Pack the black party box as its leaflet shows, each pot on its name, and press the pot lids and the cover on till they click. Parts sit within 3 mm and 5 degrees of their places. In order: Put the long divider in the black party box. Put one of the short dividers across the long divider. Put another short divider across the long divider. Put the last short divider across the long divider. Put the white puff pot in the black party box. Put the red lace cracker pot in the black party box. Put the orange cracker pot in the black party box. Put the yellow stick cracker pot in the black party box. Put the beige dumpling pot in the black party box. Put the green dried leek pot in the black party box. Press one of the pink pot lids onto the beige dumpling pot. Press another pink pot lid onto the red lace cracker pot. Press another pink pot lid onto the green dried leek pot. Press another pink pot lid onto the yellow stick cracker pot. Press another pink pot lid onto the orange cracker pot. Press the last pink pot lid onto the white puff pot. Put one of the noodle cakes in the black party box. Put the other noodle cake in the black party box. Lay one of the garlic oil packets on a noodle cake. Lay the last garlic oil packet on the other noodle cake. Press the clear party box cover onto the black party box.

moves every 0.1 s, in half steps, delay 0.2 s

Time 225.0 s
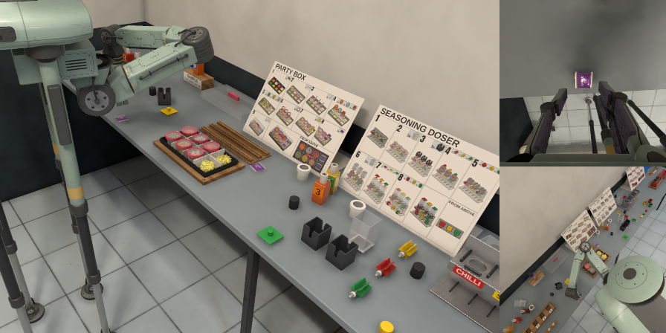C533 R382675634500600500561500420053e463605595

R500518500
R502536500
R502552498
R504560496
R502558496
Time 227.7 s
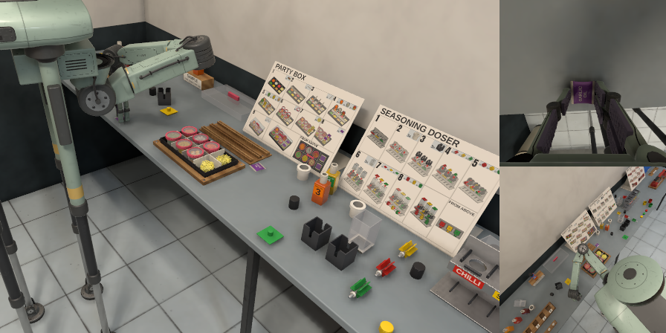C533 R382694633500600500561500420040e464612599

R512412499500506500500
R540416498498512500500
R573430496498520500500
R595448494498526500500
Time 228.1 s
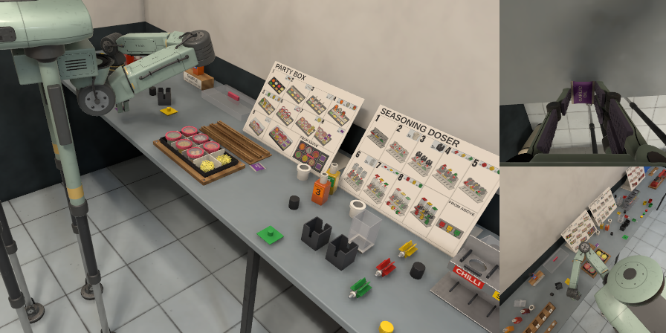C533 R383680633500600501559501419040e464607594

R605462493500528500500e532504394
R610470488500532500500e526510394
R608478482498534498500e519508395
R607486473498534498500e511508395
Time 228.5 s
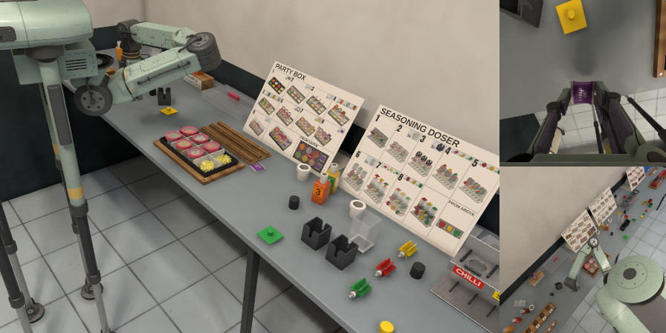C533 R401668632499600500545501411040e471605574

R608494463498536498500e508516390
R600504455500538500500e500518390
R597512446500538498500
R588520438500538498500
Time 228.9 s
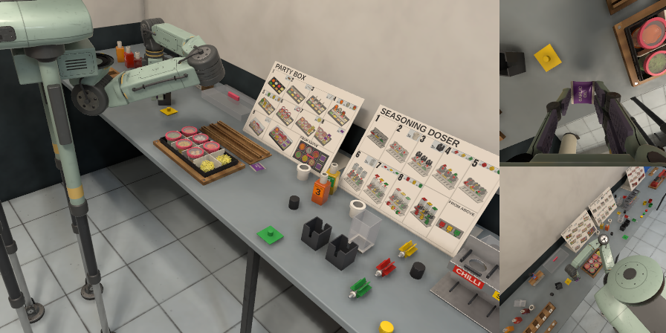C533 R423665627499600500522500402040e474607552

R581522431498538498500
R573524426498538500500
R567522422498538500500e465524398
R562520415500538500500
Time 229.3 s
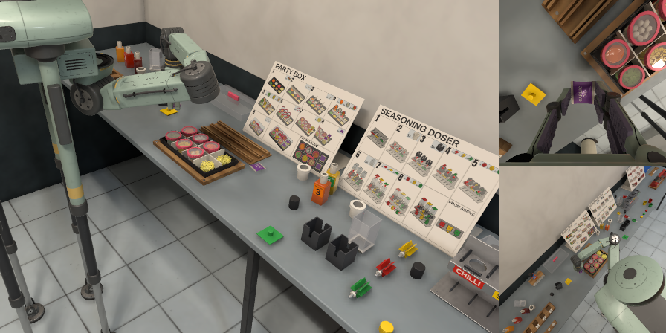C533 R442668615500600500494500400040e471611529

R558518409500538500500
R553516406498536498500
R549516402498538498500
R545514402498536500500
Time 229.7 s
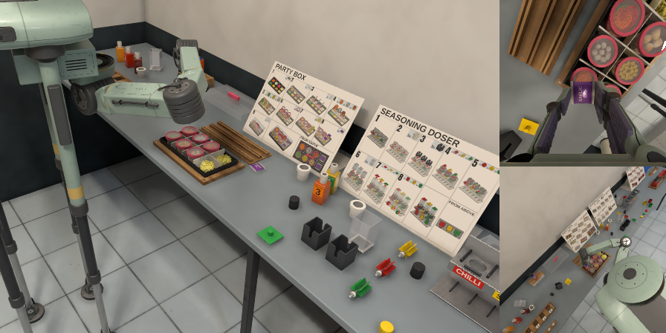C533 R455673597499600501468501405040e462616507

R544514395498536500500e423526419
R541514399498532500500e424524429
R541514401498530500500
R539512403498526500500
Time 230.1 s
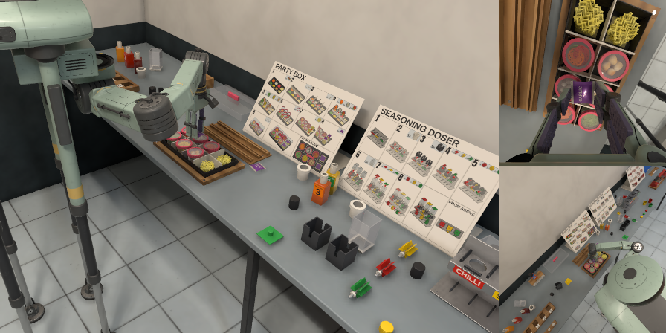C533 R465676576500600500444500417040e446620488

R536512409500522500500
R528508430500516500500
R521506450498512500500
R513504469498506498500
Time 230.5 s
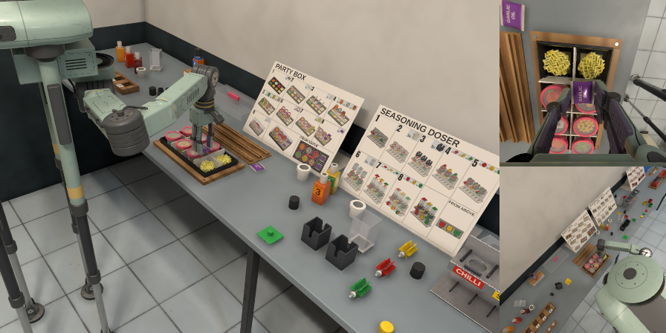C533 R473679556500600501429500430040e431624477

R508502483498504498500
hold
hold
hold
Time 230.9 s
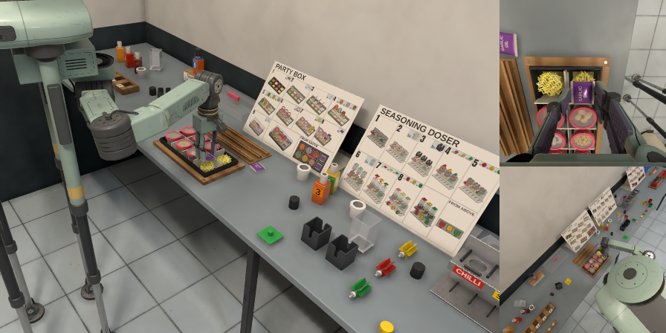C533 R476680549500600500425500434040e425625474

R498508500
R498516500
R498516500
R500510500
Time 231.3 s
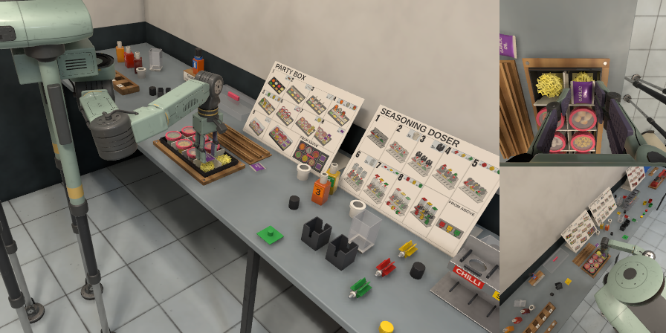C533 R476681548500600500425500434040e425625474

R500506500
hold
hold
hold
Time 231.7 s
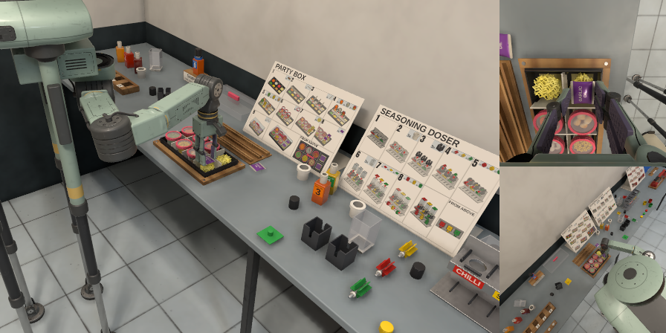C533 R476683548500600500425500434040e425626474

hold
R500504500
R500508500
R500510500
R500510500
R500510500
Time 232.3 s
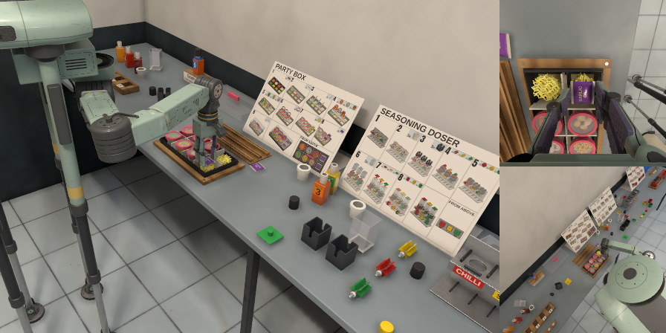C533 R476684548500600500425500434040e425626474

hold
R500502500
hold
hold
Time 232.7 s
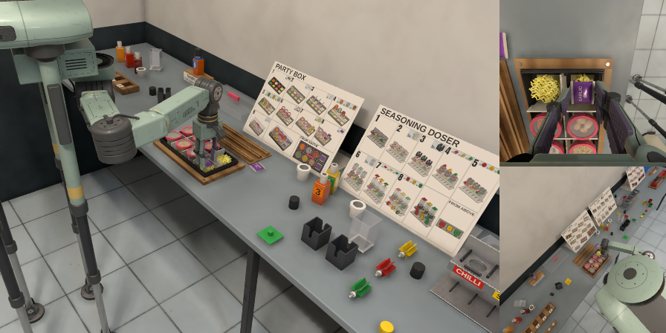C533 R476685548500600500425500434040e425627474

R500500500502500500510
R500500500502500500504
hold
hold
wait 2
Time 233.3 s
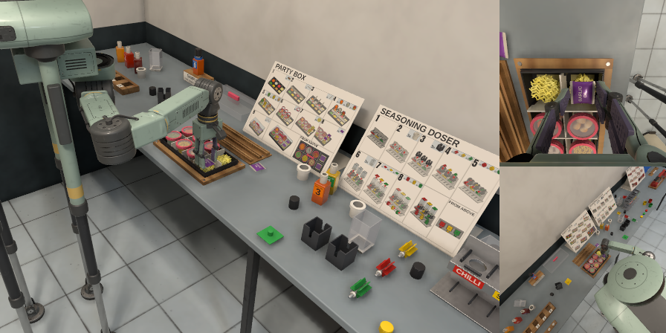C533 R476685548500600501425501434044e425628473

R500498500
R500494500
R500488500
R500484500e502496502
R502476500e506496505
R504472502500496502510
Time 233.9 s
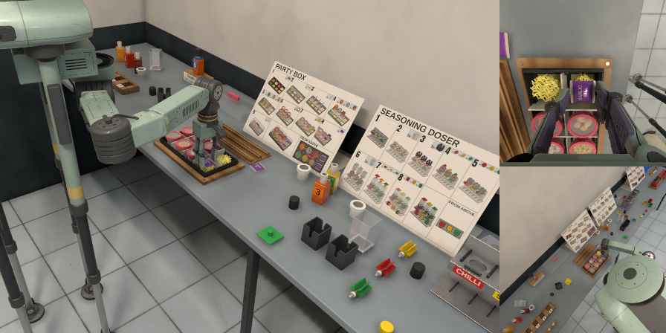C533 R476684548500600501425501434044e425627473

R510472503500486502500
R516478503500474500500
R520482504500466500500
R522488506500462500500
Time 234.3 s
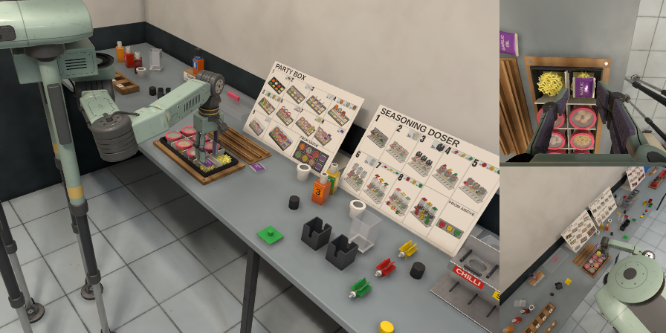C533 R477679549499600500428500431052e426625474

R522492506500462500500
R522494506500462500500
R522496506500462498500
R522498506500462498500
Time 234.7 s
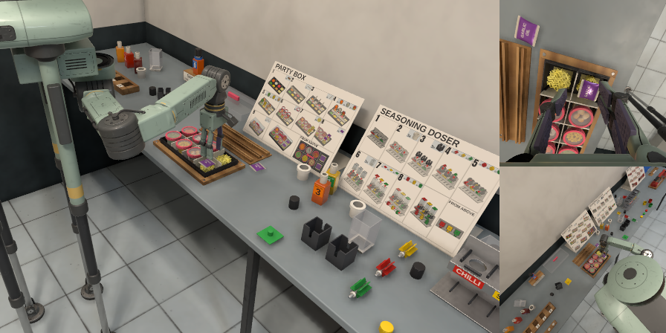C533 R481676550499600500448500415054e430625476

R520498506500462500500
R518498504500462500500
R518498504500462500500
R518498504500462500500
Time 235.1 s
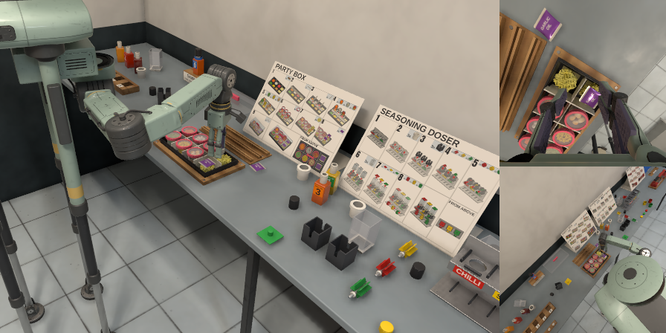C533 R486675551500600500473500404054e434626478

R520500506500462500500
R520500504500462498500
R518500506500462498500
R516500505500462500500e511492509
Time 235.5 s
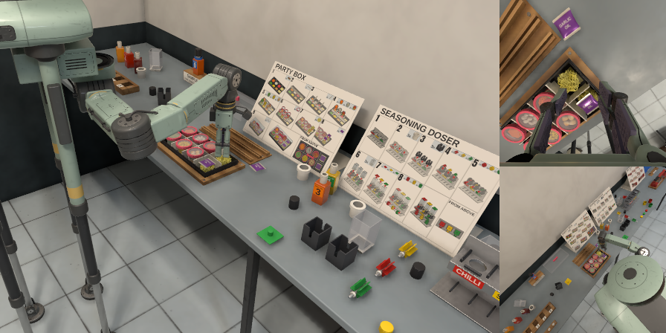C533 R489675552499600500501500400054e437627480

R516500503500462500500e507478509
R518500504500462500500e509482509
R518500504500462500500
R516502505500462500500
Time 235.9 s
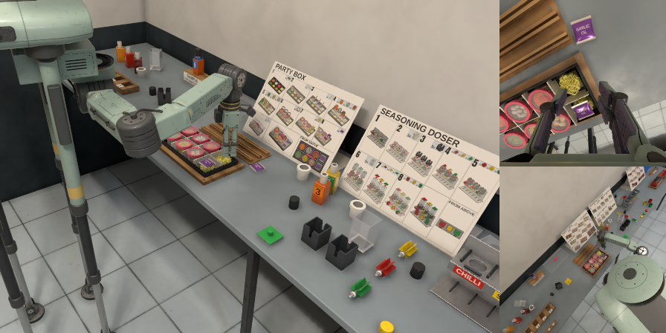C533 R493675553499600500528500404054e439626481

R516500503500462498500
R516500503500462498500
R518500504500462500500
R518500506500462500500
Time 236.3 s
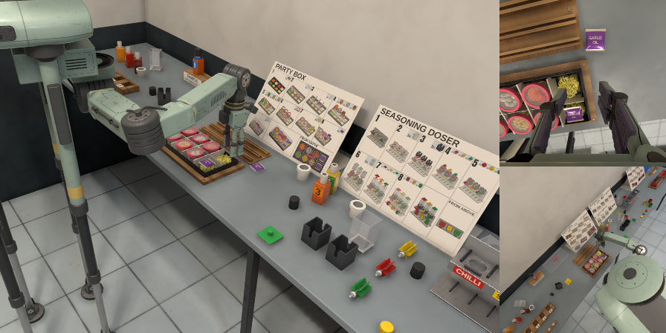C533 R497675554500600500554500416054e441626483

R516500503500462500500
R516500503500462500500
R518500504500464500500
R518500506500462500500
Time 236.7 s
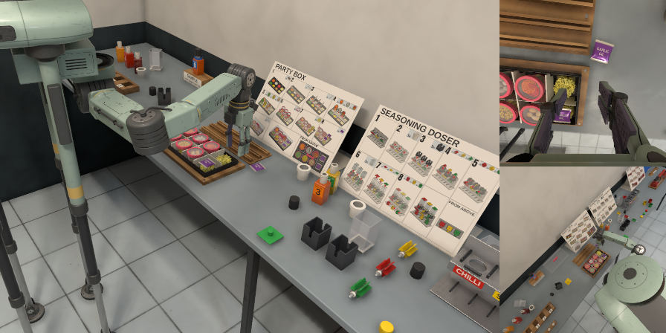C533 R500675555500600500575500434054e444627485

R518500506500462498500
R518500506500462498500
R518500504500462500500
R516502503500462500500
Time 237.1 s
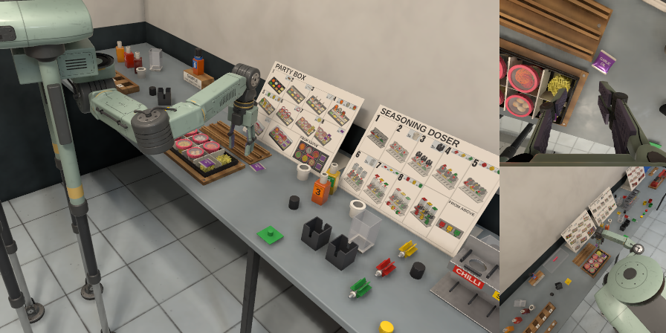C533 R504675555500600500590500457054e446627487

R518502504500462500500
R518500506500462500500
R520500506500462500500
R520500506500462498500
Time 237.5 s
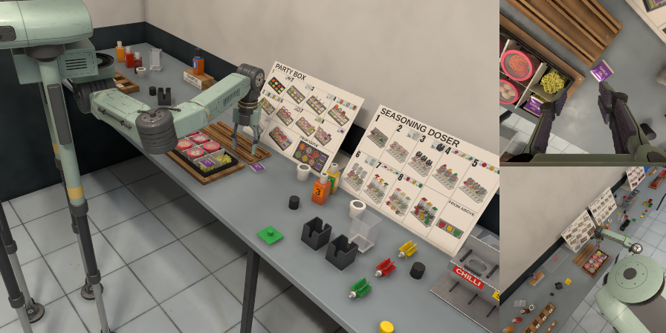C533 R507675556500600500599500484054e449628489

R522500504500462498500
R522500504500462500500
R522500506500462500500
R522502506500462500500
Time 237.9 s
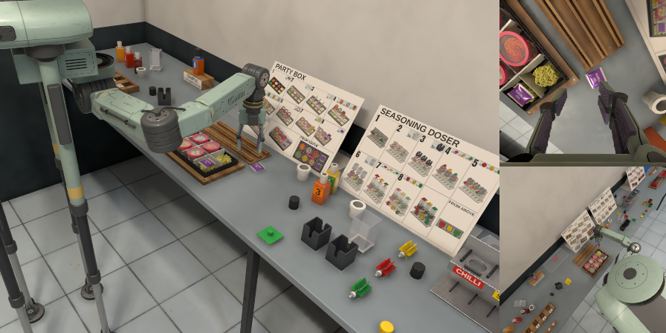C533 R511675557500600500599500511054e451628491

R524500506500464500500
R524500506500466500500
R520500506500474498500
R514500503500482498500
